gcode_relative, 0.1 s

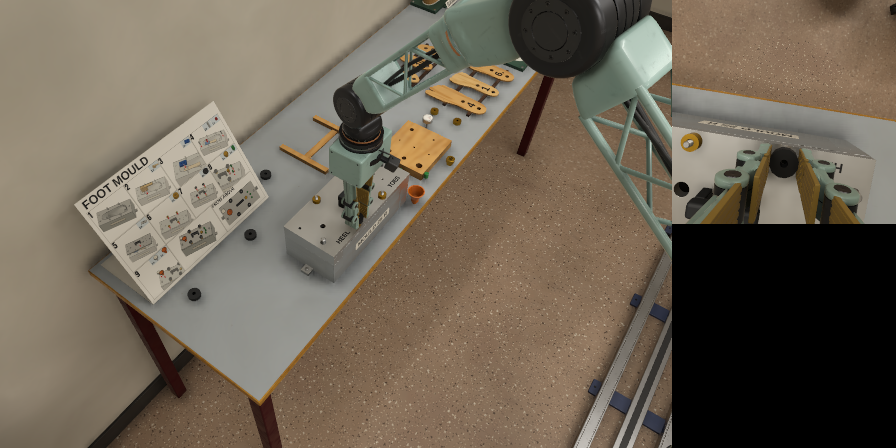R 884 -169 153, 0 0 -100, -2 100 0, 31. Base. Camera 428 548 1187, 36 -50 -79, -81 -59 1

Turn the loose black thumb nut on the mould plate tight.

G91 G1 X0.0 Y0.0 Z0.0 A0.0 B0.0 C0.0 S44.9
